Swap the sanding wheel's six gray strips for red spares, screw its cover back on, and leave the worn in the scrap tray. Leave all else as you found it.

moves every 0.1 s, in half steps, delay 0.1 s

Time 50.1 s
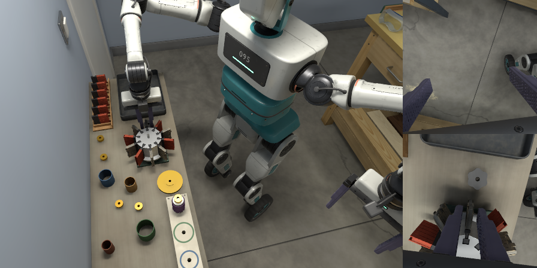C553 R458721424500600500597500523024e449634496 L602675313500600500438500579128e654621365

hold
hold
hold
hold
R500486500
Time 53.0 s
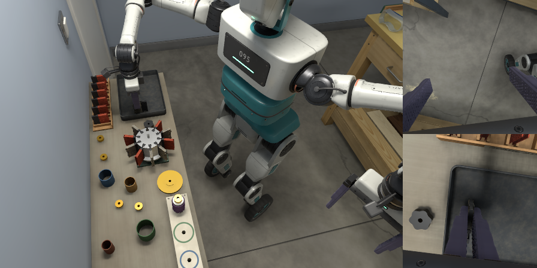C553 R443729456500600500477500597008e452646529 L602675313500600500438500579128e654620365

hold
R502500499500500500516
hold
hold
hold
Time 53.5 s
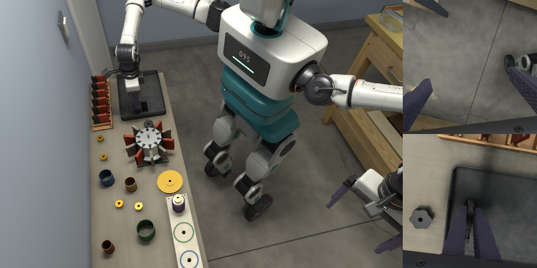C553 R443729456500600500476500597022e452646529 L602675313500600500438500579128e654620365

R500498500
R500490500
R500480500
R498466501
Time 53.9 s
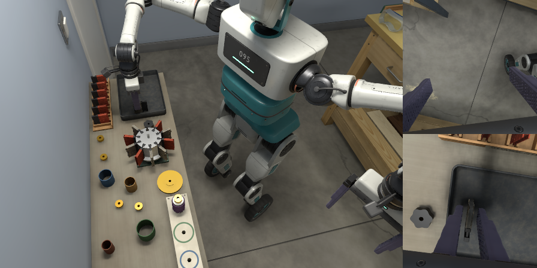C553 R443727456500600500476500597024e452646529 L602675313500600500438500579128e654620365

R493456497
R469452482
R443456465
R426472455e484484441
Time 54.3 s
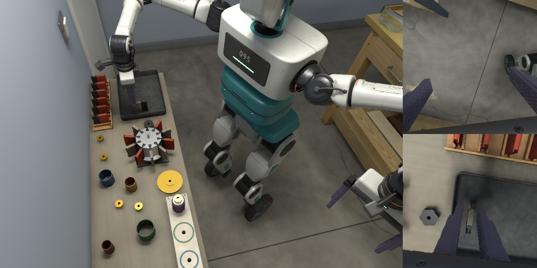C553 R439718454500600500476500597024e452643528 L602675313500600500438500579128e654620365

R416490449e484488430
R412502447501502502500
R417508451
R436514462
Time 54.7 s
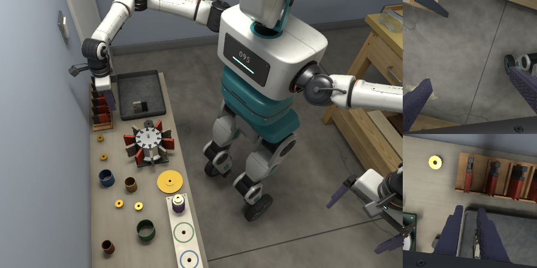C553 R421716442501600501477500597024e448641513 L602675313500600500438500579128e654621365

R459518476
R479514490
hold
hold
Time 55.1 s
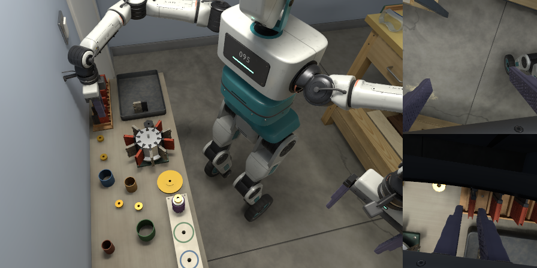C553 R413719438501600501477500597024e447643504 L602675313500600500438500579128e654621365

hold
R498516504
R496534505
R498544504
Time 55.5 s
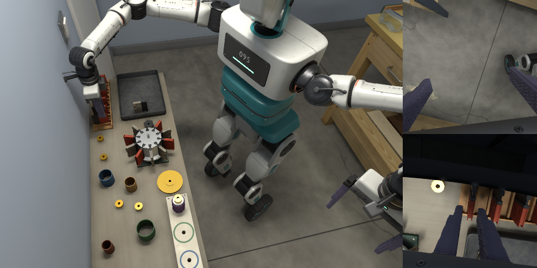C553 R413721438500600500477500597024e447644504 L602675313500600500438500579128e654621365

R499540503
R500524500
hold
hold
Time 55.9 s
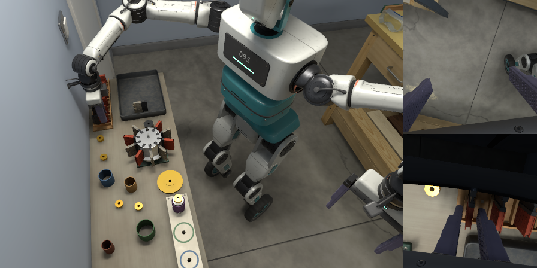C553 R413728439500600501477499597024e447647504 L602675313500600500438500579128e654621365

R500500500500500500476
R500500500
hold
hold
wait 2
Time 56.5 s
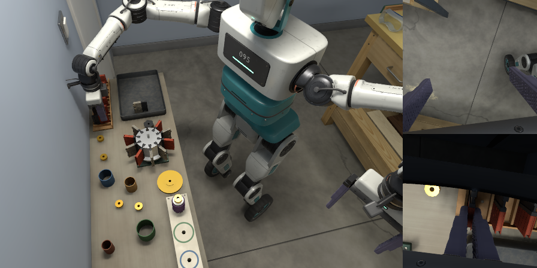C553 R413728439500600501477499597008e447648504 L602675313500600500438500579128e654621365

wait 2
R500490500
R500480500
R500466500
R503452501
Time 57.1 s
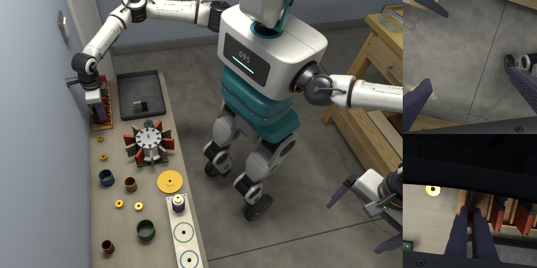C553 R413726438500600500477500597008e447647504 L602675313500600500438500579128e654621365

R515422502500506500500e506460513
R531398504500518500500
R540406500500550500500
R546432494502584499500
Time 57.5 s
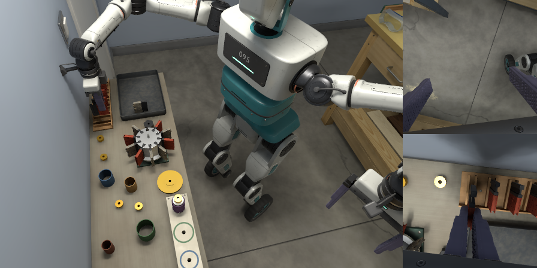C553 R415712439500600500481500598008e448639507 L602675313500600500438500579128e654621365

R541460490501600497500
R536478489499604498500e506476501
R532490487500606500500
R531496485500606500500
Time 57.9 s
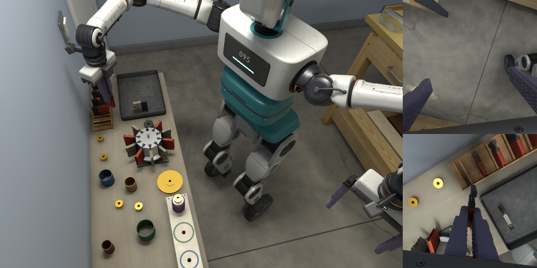C553 R425699437500600500551500586008e450633508 L602675313500600500438500579128e654621365

R530502488500606500500
R529500489500606500500
R530500488500606500500e506482494
R529500486500606500500e507478493
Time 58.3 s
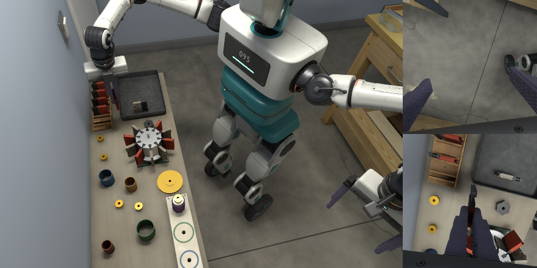C553 R432698435500600501597500523008e450630507 L602675313500600500438500579128e654620365

R529500486500606500500
R529500486500606500500
R530500488500606500500
R530500488500606500500
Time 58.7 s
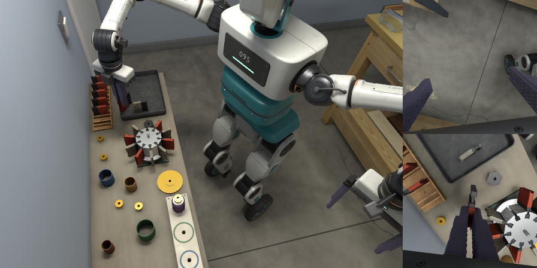C553 R438698432500600500584500446008e452626505 L602675313500600500438500579128e654621365

R530500488500606500500e510476489
R530500488500606500500e511472488
R527498487500606500500
R529500486500606500500
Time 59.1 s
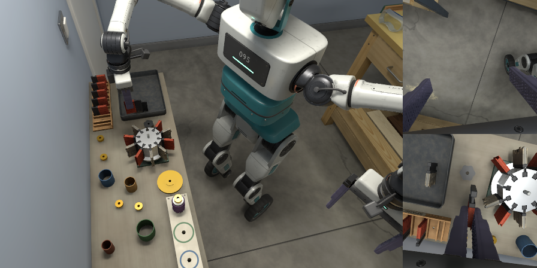C553 R445698429500600500519500402008e453622503 L602675313500600500438500579128e654621365

R530500488500606500500
R530502488500606500500
R527504487500606500500e516472480
R530512488502604499500e517470478
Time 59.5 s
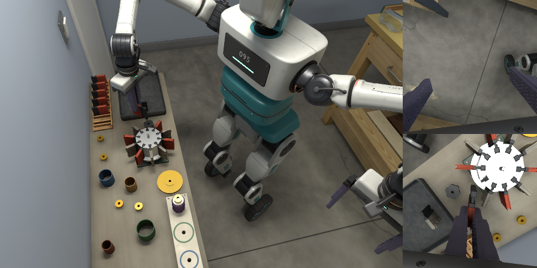C553 R452698426500600500443500418008e456617500 L602675313500600500438500579128e654621365

R526520488500590500500
R519528493500570500500
R510526496499538498500
R503518498499512498500
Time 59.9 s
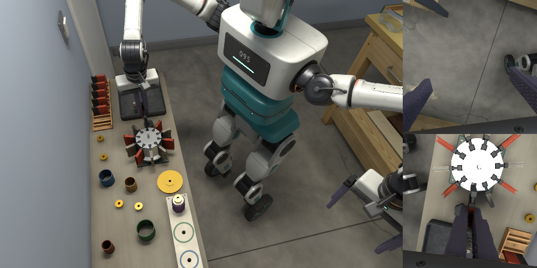C553 R457703424500600500404500472008e459612495 L602675313500600500438500579128e654620365

R500516500500502500500
R500514500
R500508500
hold
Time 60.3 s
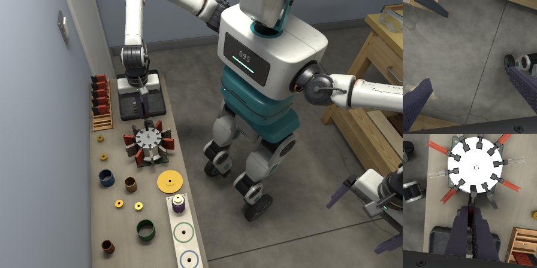C553 R458707424500600500403500477008e458614495 L602675313500600500438500579128e654620365

hold
R500520500
R500540500
R500554500
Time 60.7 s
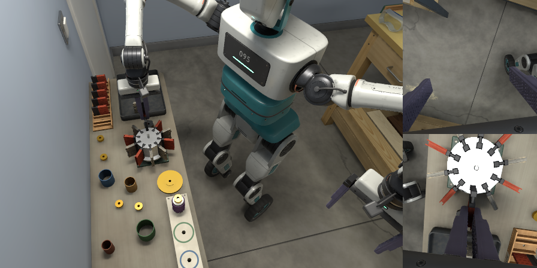C553 R458708424500600500403500477008e458614494 L602675313500600500438500579128e654620365

R500556500
R500544500
R500526500
R500510500
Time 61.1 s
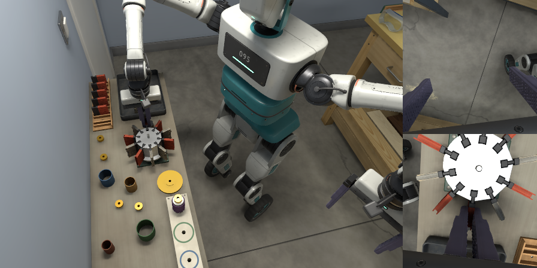C553 R458720424500600500403500477008e456619491 L602675313500600500438500579128e654620365

hold
hold
R500502500500502500516
hold
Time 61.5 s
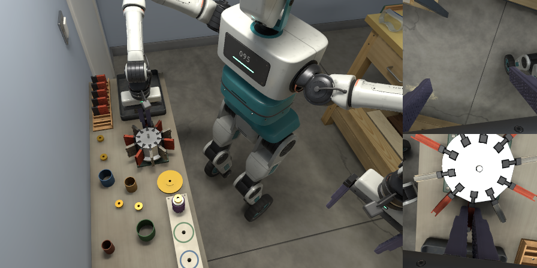C553 R458721424500600500403500477008e455619491 L602675313500600500438500579128e654620365

hold
hold
hold
hold
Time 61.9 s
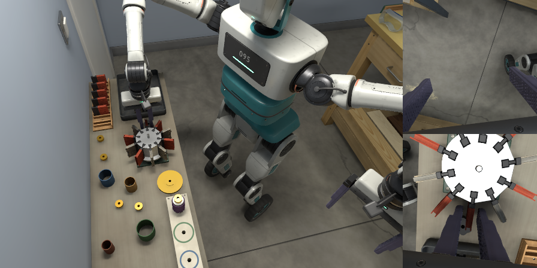C553 R458721424500600500403500478024e455619491 L602675313500600500438500579128e654620365

R500498500
R500488500
R500476500
R500460500
R496448498500494500500
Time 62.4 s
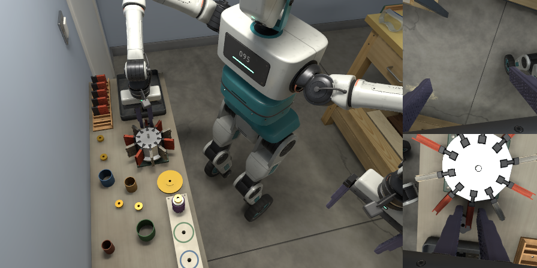C553 R458719424500600500403500478024e456618492 L602675313500600500438500579128e654620365

R480454487500462500500
R463472476500430500500
R457500473500420500500
R461522475500426500500
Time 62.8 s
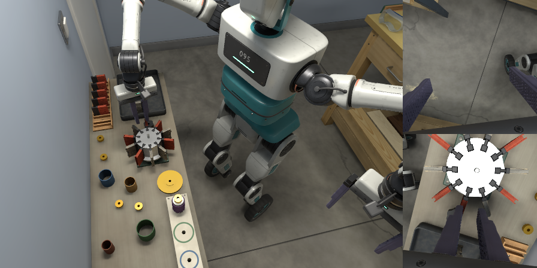C553 R453709421500600500412500452024e456618493 L602675313500600500438500579128e654620365

R477536486500454500500
R492542495
R499540498
R500534500498500501476
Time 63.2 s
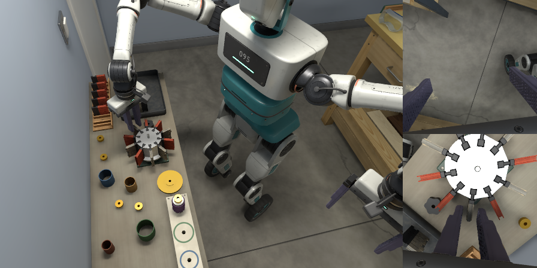C553 R448715418501600500434501424024e453625489 L602675313500600500438500579128e654620365

R500520500
hold
hold
hold
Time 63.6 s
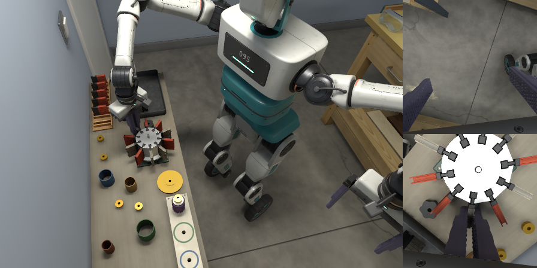C553 R448721418500600499435500424008e453627488 L602675313500600500438500579128e654620365

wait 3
R500486500
R500468500e508478502
R500448500e510472505
R500434500
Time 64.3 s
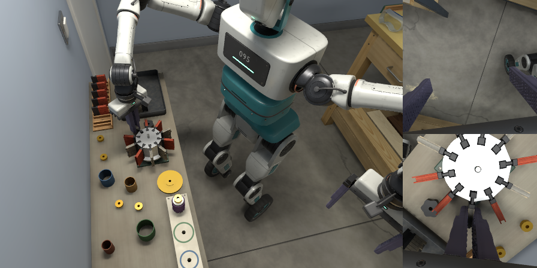C553 R448718418500600499435500424008e453625489 L602675313500600500438500579128e654621365

R500428500
R499430503503494501500
R499448517503458501500
R500470533500420500500
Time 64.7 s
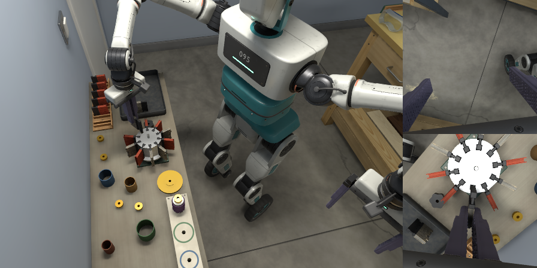C553 R448702418500600500436500423008e456619491 L602675313500600500438500579128e654621365

R501486542499402498500
R499492543500398500500
R500498540500398500500e494512542
R500500540502398499500e495512541
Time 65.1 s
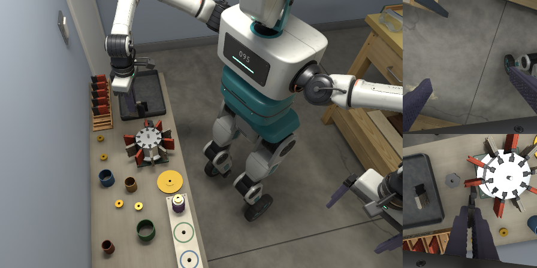C553 R448698426500600499499499400008e454621501 L602675313500600500438500579128e654621365

R498500542502396499500e495516541
R499500543502396499500e495520541
R501500542500398500500e497520544
R500500540500398500500e499518543
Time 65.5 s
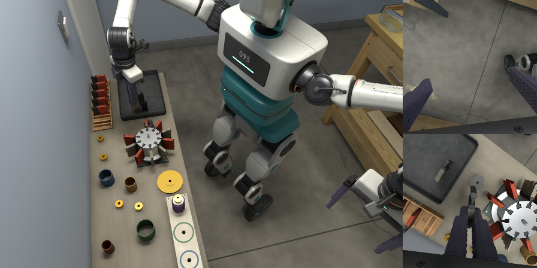C553 R447698435500600500570500428008e453624510 L602675313500600500438500579128e654621365

R498500542500398500500e501518542
R498500542502398499500e502518541
R501502542502396499500e504518540
R501500542502396499500e505518542
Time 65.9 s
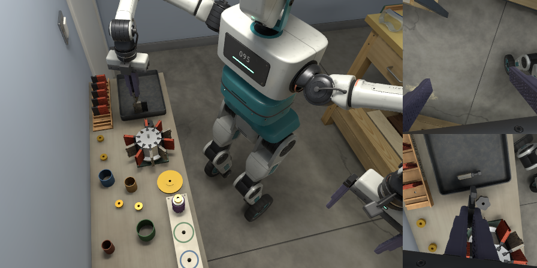C553 R447698445500600500600500498008e453629520 L602675313500600500438500579128e654621365

R498500542500398500500e507518541
R500502540500398500500e509518540
R501504542502396499500e509522540
R500508540502396499500e509522537
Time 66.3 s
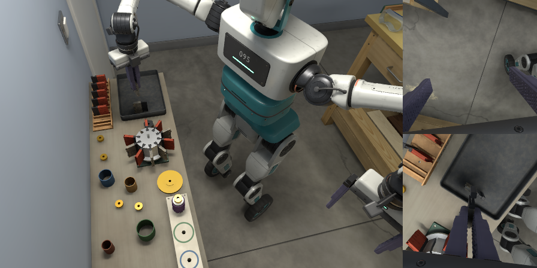C553 R447698454500600500572501569008e454633529 L602675313500600500438500579128e654621365

R498520542502398499500e510526539
R500538540500402500500e513526539
R499570532500420500500
R500594522500444500500
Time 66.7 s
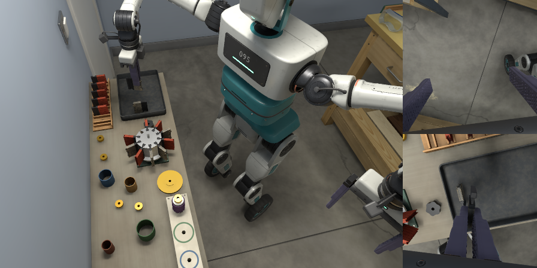C553 R447701462500600500513500599008e456638538 L602675313500600500438500579128e654621365

R500594512500470500500
R499576503
R500554500
R502538499
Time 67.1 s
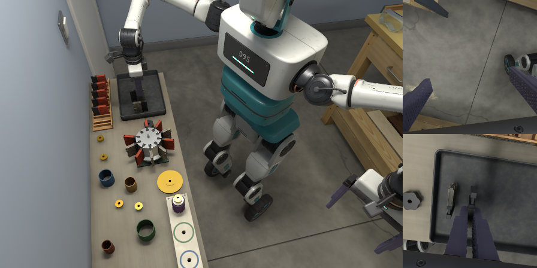C553 R446720466500600500477500597008e456645540 L602675313500600500438500579128e654621365

R502526499
R500516500
R500508500
hold
